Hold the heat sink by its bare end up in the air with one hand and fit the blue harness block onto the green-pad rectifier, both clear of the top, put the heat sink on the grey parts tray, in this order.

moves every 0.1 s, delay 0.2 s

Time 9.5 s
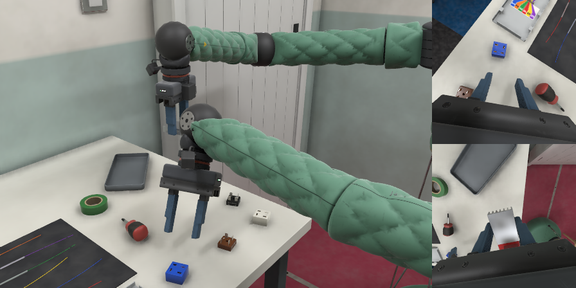C524 R483593480500600500546500589044e545561586 L489619409483586452406500535048e589580345

L502498478500499500500e502479490
L502498473500498500500e503474488
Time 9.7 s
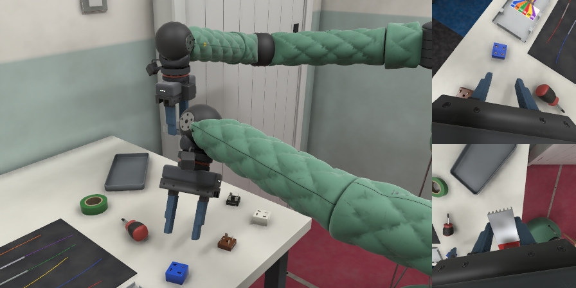C524 R482593480500600500546500589044e545561586 L489619407482586452406500535048e589579345

L501497470e504480489
L501498473501498500500e505490491
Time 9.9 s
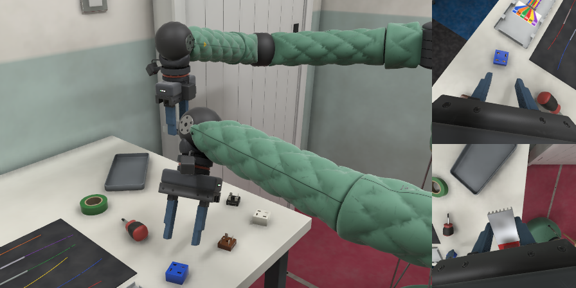C524 R482593480500600500546500589044e545561586 L490618402483586452406500534048e590574341

L501499479e503499496
L501499487e500501500
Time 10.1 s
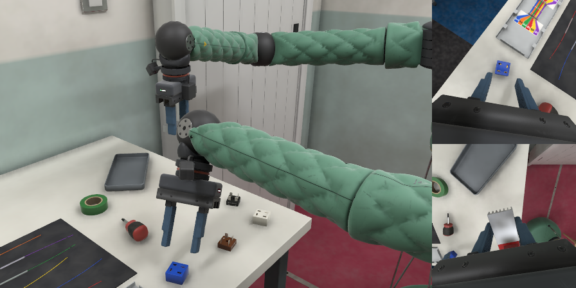C524 R483593481500600500546500589044e545561586 L490618396484586452406500533048e592569338

hold
L501499498
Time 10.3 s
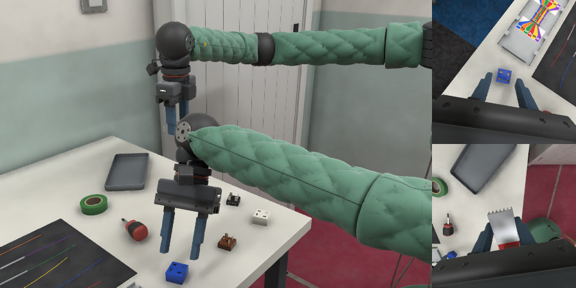C524 R482593480500600500546500589044e545561586 L490618392484586452405500532048e594568335

hold
hold
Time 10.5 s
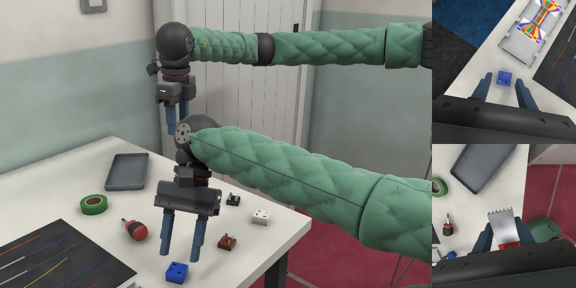C524 R482593480500600500546500589044e545561586 L490618392484586452405500532048e594568334

L501504498
L500510496
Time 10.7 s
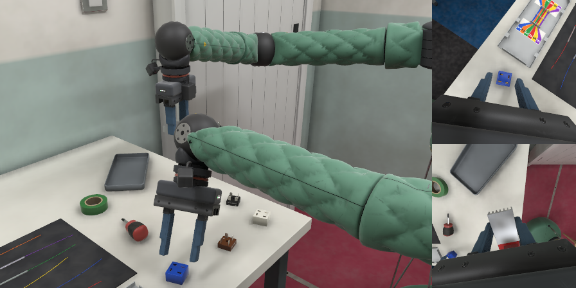C524 R482593480500600500546500589044e545561586 L490618391484586452405500532048e594568334

L500514495
L500514495
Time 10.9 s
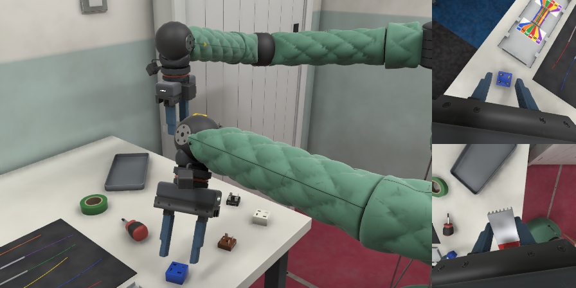C524 R483593480500600500546500589044e545561586 L490619391484586452405500532048e595569334

L500512495
L500509496
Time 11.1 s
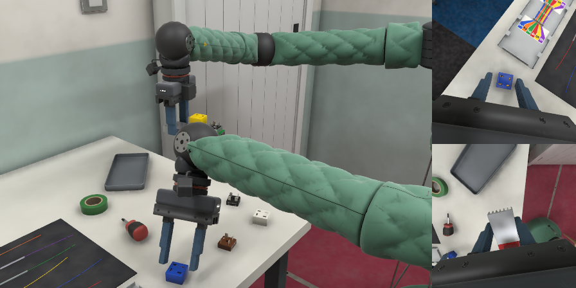C524 R482593480500600500546500589044e545561586 L489622390484586452405500532048e595570334

hold
hold
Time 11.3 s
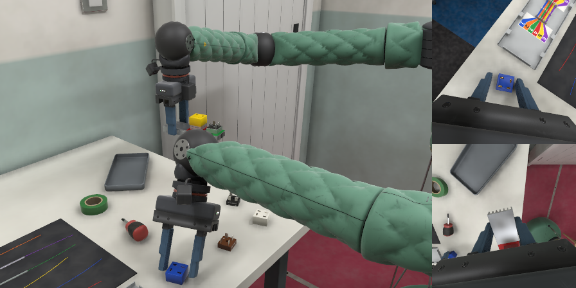C524 R482593480500600500546500589044e545561586 L489625389484586452405500532048e595571334

L501499500500500501460
L501500500500500501460
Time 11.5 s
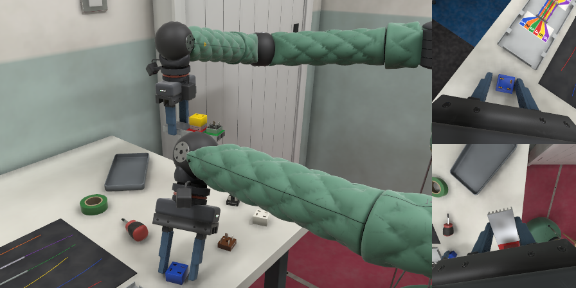C524 R482593480500600500546500589044e545561586 L489626389484586452405500532048e595572334

L501500499500500500460
L501499499500500500460
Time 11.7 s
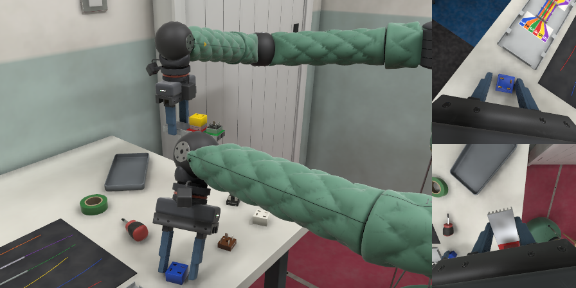C524 R482593481500600500546500589044e545561586 L489626389484586452405500532048e595572334

L501499499500500500490
L501499499500500500490
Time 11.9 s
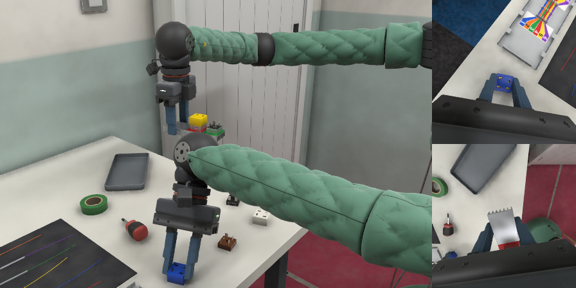C524 R482593480500600500546500589044e545561586 L489626389484586452405500532031e595572334

L501499500500500500490
hold
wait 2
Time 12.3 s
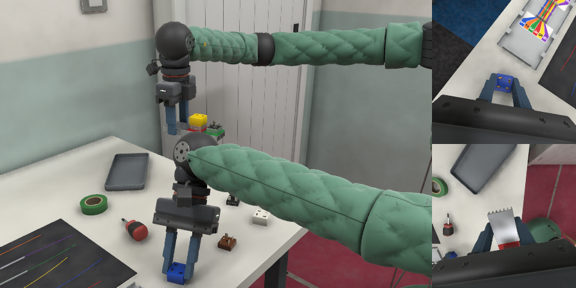C524 R482593480500600500546500589044e545561586 L489626389484586452405500532031e595572334

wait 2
L501491499
L501481500
L502469504500503500500
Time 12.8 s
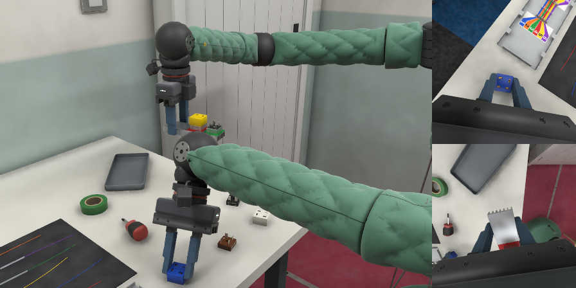C524 R482593480500600500546500589044e545561586 L489626389484586452405500532031e595572334

L504463510500507500500
L506467518500512500500
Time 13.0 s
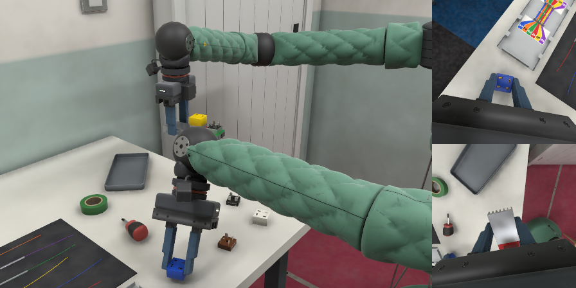C524 R482593480500600500546500589044e545561586 L489622389484586452405500532031e595570334

L508476524500516500500
L508480527500519500500
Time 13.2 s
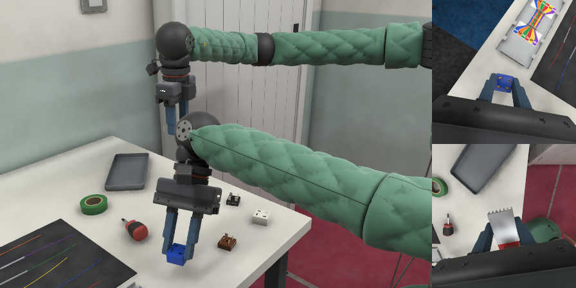C524 R482593480500600500546500589044e545561586 L489614391481586453407500537031e595567333

L508481528501519500500
L509482529501519500500
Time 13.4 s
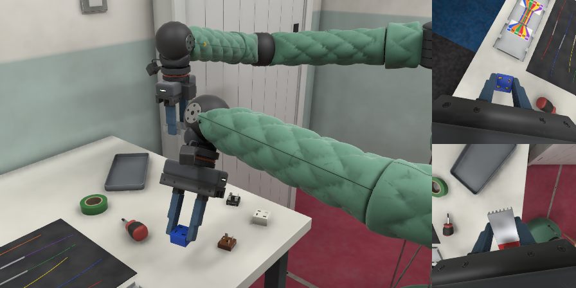C524 R483593481500600500546500589044e545561586 L491607398474586456414500551031e595563332

L508482528500519500500
L508481528500519500500e494488506
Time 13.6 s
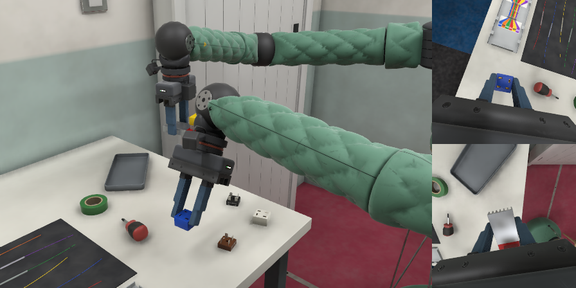C524 R482593480500600500546500589044e545561586 L492604403469586459420500560031e595562332

L509481529501519500500
L510481528501519500500
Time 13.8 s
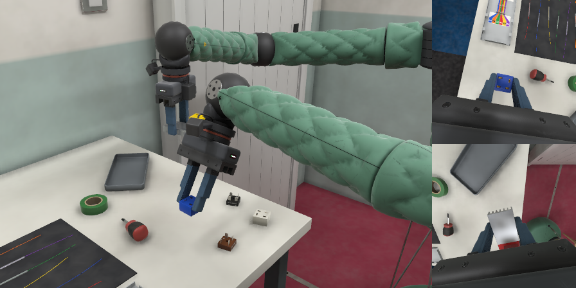C524 R482593480500600500546500589044e545561586 L494601409464586464429500571031e595560332

L509481528500519500500
L509481529500519500500
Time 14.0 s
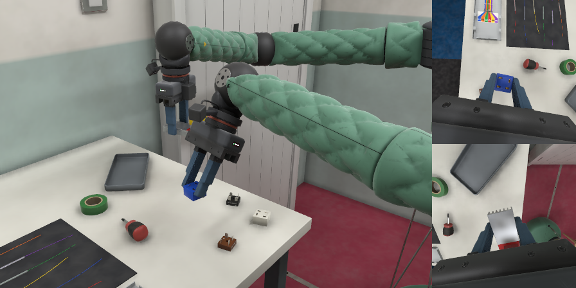C524 R482593480500600500546500589044e545561586 L496597416459586470440500580031e595557332

L510482530501519500500
L510482529501519500500
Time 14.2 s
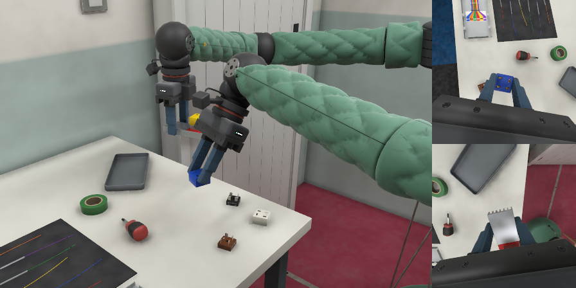C524 R483593480500600500546500589044e545561586 L498591424454586477456500590031e595555332

L509481529500519500500
L510481529500518500500
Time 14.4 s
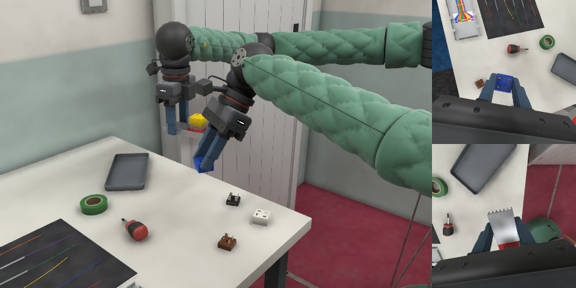C524 R482593481500600500546500589044e545561586 L499589429452586483466500594031e594554332

L510481529501518500500e492491509
L510482528501519500500
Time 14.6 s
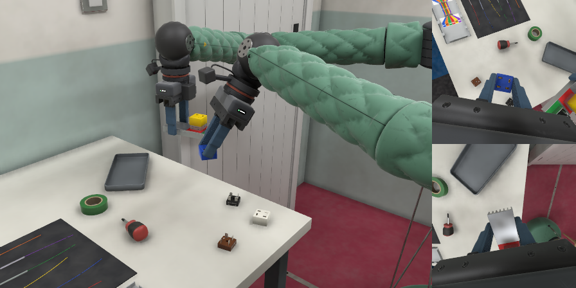C524 R482593480500600500546500589044e545561586 L501585435450586490480500598031e594552333

L510483527500519500500
L511486528500518500500
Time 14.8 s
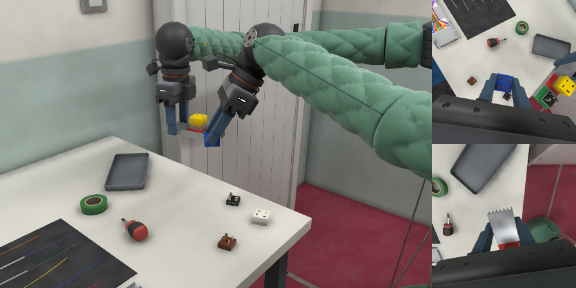C524 R482593480500600500546500589044e545561586 L503580442449586497494500600031e593550334

L510491526501516500500
L510495525501515500500
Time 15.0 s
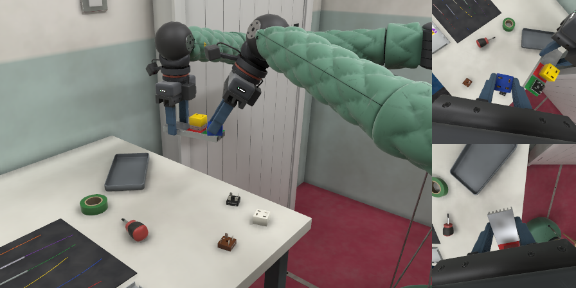C524 R482593480500600500546500589044e545561586 L505577449449586504509500600031e592549335

L509498523500514500500
L509501522500513500500
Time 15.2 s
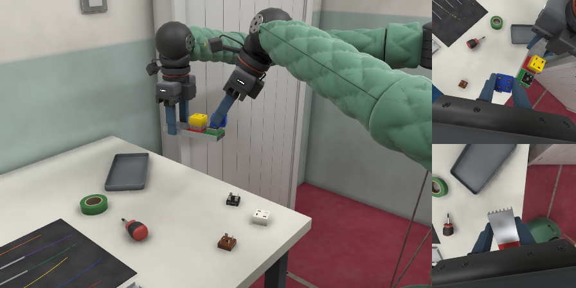C524 R482593480500600500546500589044e545561586 L507575454450586510521500598031e591549337

L508502520501512500500
L507502515501509500500
